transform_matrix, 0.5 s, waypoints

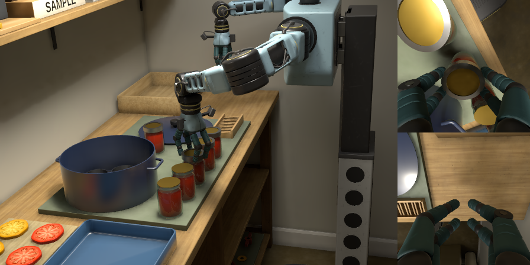R 449 -394 209, 0 0 -100, -1 -100 0, 13, tips 19 -14 131, 19 14 131, -19 14 131, -19 -14 131. L 360 307 117, 1 1 -100, -84 55 -1, 53, tips 20 34 130, 19 -36 131, -19 -36 131, -19 33 131. Base. Camera -148 1719 777, 30 -88 -37, -95 -30 -6
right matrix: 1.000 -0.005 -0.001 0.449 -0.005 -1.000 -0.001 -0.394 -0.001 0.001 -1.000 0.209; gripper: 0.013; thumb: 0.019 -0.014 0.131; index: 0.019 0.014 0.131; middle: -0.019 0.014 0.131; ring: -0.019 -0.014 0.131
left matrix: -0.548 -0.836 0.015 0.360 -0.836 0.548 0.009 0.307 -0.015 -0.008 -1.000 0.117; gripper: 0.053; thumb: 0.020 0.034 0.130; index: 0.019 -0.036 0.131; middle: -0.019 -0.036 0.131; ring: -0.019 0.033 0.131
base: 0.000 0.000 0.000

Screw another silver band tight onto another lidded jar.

right matrix: 1.000 -0.005 -0.001 0.449 -0.005 -1.000 0.000 -0.394 -0.001 0.000 -1.000 0.209; gripper: 0.012; middle: -0.019 0.013 0.131
left matrix: -0.964 -0.267 0.012 0.360 -0.267 0.964 0.001 0.307 -0.011 -0.003 -1.000 0.109; gripper: 0.038; thumb: 0.019 -0.001 0.118; index: 0.019 0.016 0.106; middle: -0.019 0.016 0.106; ring: -0.019 -0.016 0.107
